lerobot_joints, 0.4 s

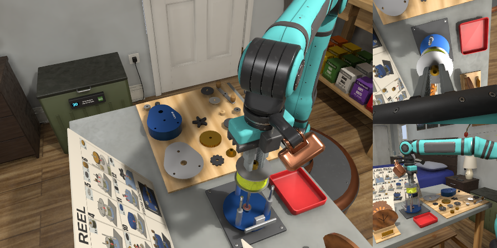R joints -41 -1 92 0 89 -50, 505 381 1050, 0 0 -100, -100 0 0, 17. Camera 750 708 1510, -22 -71 -66, -94 33 -4
{"j1.pos": -40.6, "j2.pos": -1.1, "j3.pos": 91.6, "j4.pos": 0.1, "j5.pos": 89.4, "j6.pos": -49.6, "grip.pos": 16}

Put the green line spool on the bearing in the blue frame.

{"j1.pos": -40.5, "j2.pos": -1.3, "j3.pos": 95.0, "j4.pos": 0.2, "j5.pos": 86.2, "j6.pos": -49.7, "grip.pos": 9}
